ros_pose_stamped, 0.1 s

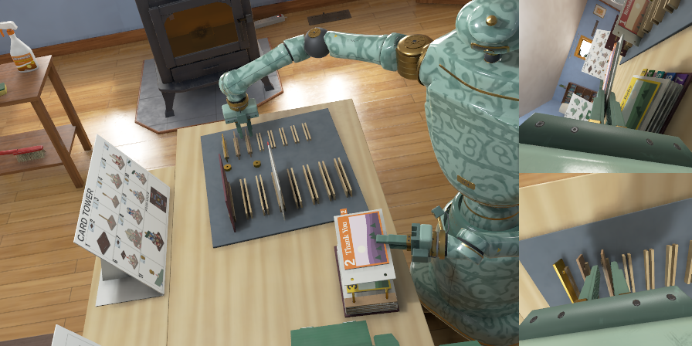R 437 -672 37, -1 -1 -100, -87 50 1, 21. L 518 15 111, 61 -79 -2, -15 -9 -98, 6. Base. Camera 1203 674 1257, -37 -64 -67, -77 62 -16
right_pose: {position: {x: 0.4367, y: -0.6720, z: 0.0374}, orientation: {x: 0.500, y: -0.866, z: 0.001, w: 0.008}}
right_gripper: {position: 0.0214}
left_pose: {position: {x: 0.5180, y: 0.0148, z: 0.1109}, orientation: {x: -0.289, y: 0.653, z: -0.680, w: 0.167}}
left_gripper: {position: 0.0062}
base: {forward: 0.0000, left: 0.0000, turn_left: 0.000}

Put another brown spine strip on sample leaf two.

right_pose: {position: {x: 0.4366, y: -0.6718, z: 0.0348}, orientation: {x: 0.500, y: -0.866, z: 0.002, w: 0.007}}
left_pose: {position: {x: 0.5176, y: 0.0148, z: 0.1111}, orientation: {x: -0.289, y: 0.652, z: -0.681, w: 0.168}}
left_gripper: {position: 0.0000}
